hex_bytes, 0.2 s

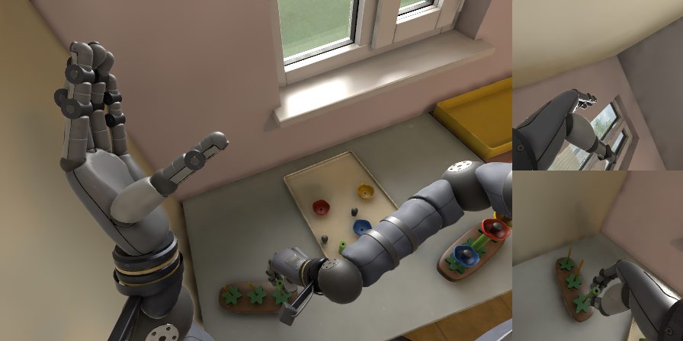R -58 696 199, -21 97 -11, -62 -4 79, 9, tips 16 35 124, 24 58 125, 7 58 125, -10 43 56, -22 42 50. L -106 130 179, 66 -60 45, 75 55 -38, 96, tips 15 12 123, 21 -106 124, 4 -106 125, -13 -107 122, -28 -104 102. Camera 811, -13 78 61, 99 17 0

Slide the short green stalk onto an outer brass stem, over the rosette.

8227F78327E47EB7F7FFF800800800800800800800800800800800800800800800800800800800800800000800800800800800800800800800800800800800800800
